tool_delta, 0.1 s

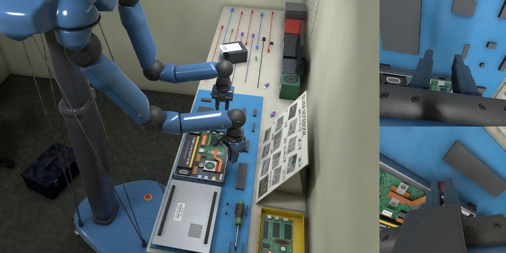R 167 1203 1127, 0 100 0, 57 0 -82, 10. L 138 1169 1411, 0 100 0, 98 0 -20, 32. Base. Camera 1259, -1 67 74, 100 1 0

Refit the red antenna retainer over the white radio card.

R487467494500500476499 L500500500 B500500500
